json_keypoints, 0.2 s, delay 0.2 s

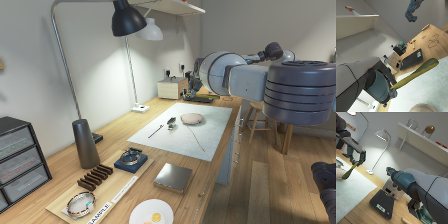R 673 -284 197, 49 9 -87, 85 15 50, 0, tips 83 118 99, 33 100 130, 7 105 137. L 862 29 147, 38 -21 -90, -41 84 -36, 8, tips 21 -39 153, 33 -68 154, 9 -66 155. Base. Camera 541 947 426, 43 -82 -38, -89 -44 -6
{"right": {"points": [614.6, -294.3, 301.4, 664.9, -285.2, 192.4, 681.9, -282.1, 202.4], "thumb": [83.2, 117.6, 98.7], "index": [32.9, 100.4, 129.7], "middle": [6.7, 104.9, 137.2]}, "left": {"points": [816.3, 53.9, 255.3, 855.9, 40.5, 142.0, 867.3, 17.5, 152.0], "thumb": [20.8, -38.9, 153.3], "index": [32.8, -67.8, 154.0], "middle": [8.8, -65.9, 154.6]}, "base": [0.0, 0.0, 0.000]}

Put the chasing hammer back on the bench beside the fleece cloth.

{"right": {"points": [615.0, -294.2, 301.2, 665.2, -284.9, 192.2, 682.3, -281.8, 202.2], "thumb": [83.9, 117.4, 99.0], "index": [32.9, 100.5, 129.8], "middle": [6.8, 105.5, 137.7]}, "left": {"points": [860.0, 34.4, 256.6, 879.1, 28.7, 137.9, 884.1, 9.7, 141.3], "thumb": [24.3, -69.1, 142.3], "index": [30.5, -55.2, 148.7], "middle": [7.5, -52.8, 148.2]}, "base": [0.0, 0.2, 0.000]}
